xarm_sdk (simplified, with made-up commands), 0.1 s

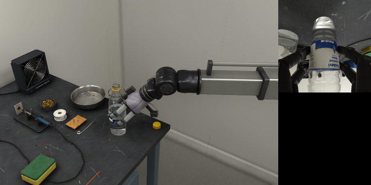R 320 953 89, 32 64 -70, -90 44 -1, 50, tips 19 -34 146, 18 32 146, -18 27 145, -18 -30 146. Camera -490 1025 745, 81 -15 -57, -19 -98 0
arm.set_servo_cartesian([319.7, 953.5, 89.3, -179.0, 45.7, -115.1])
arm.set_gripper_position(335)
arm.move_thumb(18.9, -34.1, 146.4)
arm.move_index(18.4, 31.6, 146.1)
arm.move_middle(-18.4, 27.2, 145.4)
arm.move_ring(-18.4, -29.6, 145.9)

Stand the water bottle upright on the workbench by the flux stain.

arm.set_servo_cartesian([319.7, 953.4, 88.4, -179.1, 45.7, -115.2])
arm.set_gripper_position(339)
arm.move_thumb(18.9, -34.9, 146.4)
arm.move_index(18.4, 32.6, 146.1)
arm.move_middle(-18.4, 28.2, 145.4)
arm.move_ring(-18.4, -30.6, 145.9)
